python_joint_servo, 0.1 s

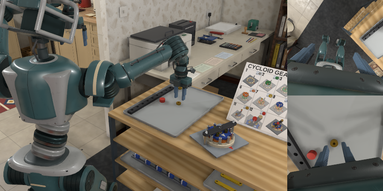R joints -54 128 18 77 -55 58 30, 476 -488 55, -1 0 -100, -49 -87 1, 37. L joints 137 19 -97 93 -45 97 -106, 351 28 372, 0 0 -100, 0 -100 0, 110. Torso joints 358. Base. Camera -868 -559 780, 86 17 -47, 19 -98 -1
right.servo_j([-0.939, 2.227, 0.305, 1.343, -0.952, 1.019, 0.515])
right.gripper.move(0.037)
left.servo_j([2.386, 0.324, -1.684, 1.620, -0.794, 1.690, -1.844])
left.gripper.move(0.110)
torso.move(0.358)
base.move(0.000, 0.000, 0.000)

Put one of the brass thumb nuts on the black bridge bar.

right.servo_j([-0.949, 2.229, 0.307, 1.342, -0.951, 1.008, 0.516])
